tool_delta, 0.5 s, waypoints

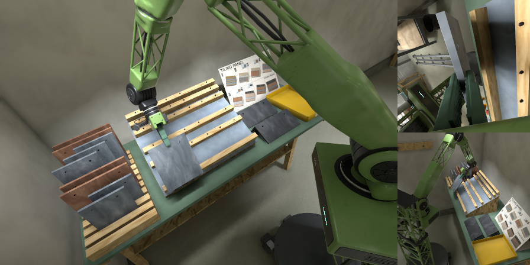R -203 526 538, 31 80 -52, -41 60 68, 8. Camera 712, -10 65 75, 99 15 0

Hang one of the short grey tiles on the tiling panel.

R500541519499500500492
